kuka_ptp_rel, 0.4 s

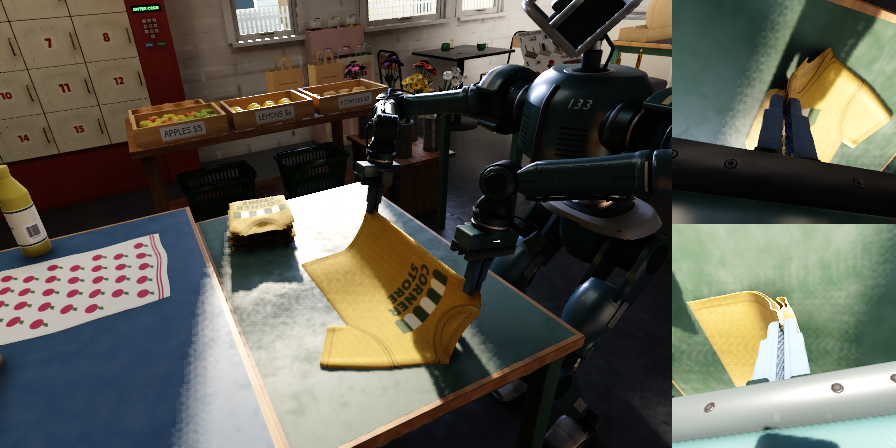R joints 82 49 -81 109 76 -89 -31, 479 -202 116, 21 0 -98, -98 0 -21, 4. L joints 106 43 -112 107 -93 71 -27, 486 183 114, 21 0 -98, 98 0 21, 5. Torso joints 288. Base. Camera 966 688 618, -35 -81 -47, -90 43 -7

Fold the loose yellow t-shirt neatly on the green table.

R: PTP_REL {A1 -3.72, A2 4.68, A3 -1.86, A4 10.72, A5 -7.86, A6 3.69, A7 6.85}
R: GRIP(0.4)
L: PTP_REL {A1 -0.29, A2 3.17, A3 -4.01, A4 10.58, A5 -10.59, A6 -3.58, A7 10.30}
L: GRIP(6.5)
